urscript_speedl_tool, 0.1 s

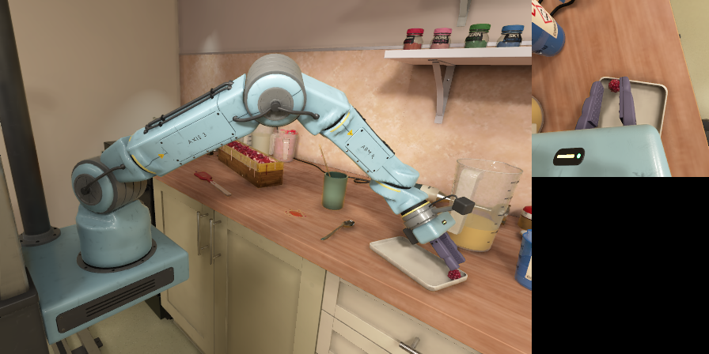R 378 316 499, 49 67 -56, -75 0 -66, 25. Base. Camera 1269, 2 31 95, 100 -5 0

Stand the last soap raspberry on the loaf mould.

speedl(in_tool([-0.029, -0.009, 0.042, 0.00, 0.00, 0.00]), a=5)
rq_move(167)
set_base([0.000, 0.000, 0.00])
